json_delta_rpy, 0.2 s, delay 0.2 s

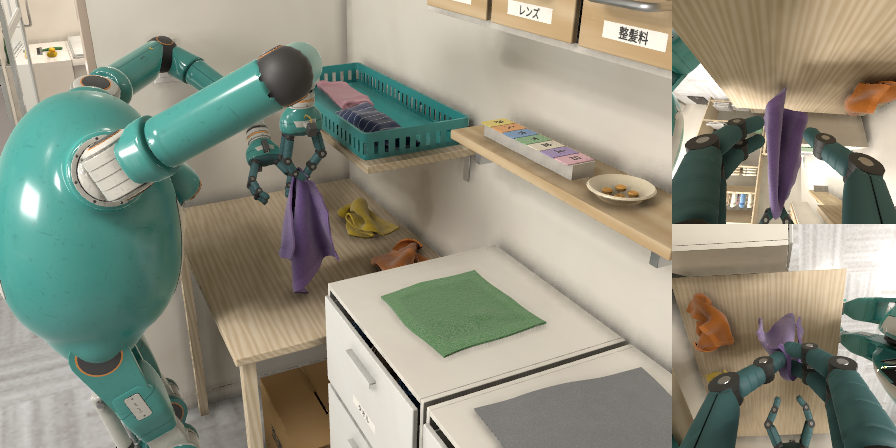R 400 -98 317, 0 -1 -100, -100 1 0, 0, tips 0 -6 143, 12 7 145, -12 8 146. L 399 105 189, 0 -74 -67, 100 0 -1, 42, tips 0 30 146, 12 -29 147, -12 -29 147. Base. Camera -68 -1414 868, 34 83 -43, 92 -39 -3

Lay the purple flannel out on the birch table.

{"right": {"position": {"x": 0.2, "y": -1.3, "z": 0.6}, "rotation": {"roll": -0.5, "pitch": 0.0, "yaw": 0.0}}, "left": {"position": {"x": 0.5, "y": -3.6, "z": -2.4}, "rotation": {"roll": -1.7, "pitch": -0.2, "yaw": 0.0}, "grip": 0.32}}
